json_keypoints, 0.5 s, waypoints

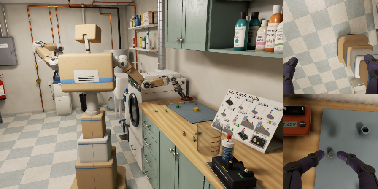R 218 -842 70, 17 -51 -84, -95 -32 0, 24, tips 0 -20 146, 0 20 146. L 365 367 275, 0 0 -100, 0 -100 0, 126, tips 0 75 146, 0 -74 147. Base. Camera -1768 -405 642, 97 -1 -26, -2 -100 -2
{"right": {"points": [197.5, -780.6, 171.1, 238.8, -835.1, 70.1, 197.5, -848.9, 70.0], "thumb": [0.0, -20.3, 145.9], "index": [0.0, 20.0, 146.4]}, "left": {"points": [365.5, 367.2, 395.2, 365.3, 294.2, 275.2, 365.4, 440.3, 275.3], "thumb": [0.0, 74.6, 146.0], "index": [0.0, -74.0, 146.6]}, "base": [0.0, 0.0, 0.000]}

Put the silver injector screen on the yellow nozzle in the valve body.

{"right": {"points": [197.1, -782.1, 125.2, 238.5, -837.1, 24.5, 197.4, -851.2, 24.7], "thumb": [0.0, -21.2, 145.7], "index": [0.0, 19.8, 146.4]}, "left": {"points": [365.7, 367.3, 395.1, 365.4, 294.3, 275.1, 365.5, 440.4, 275.1]}, "base": [0.1, 0.2, 0.001]}
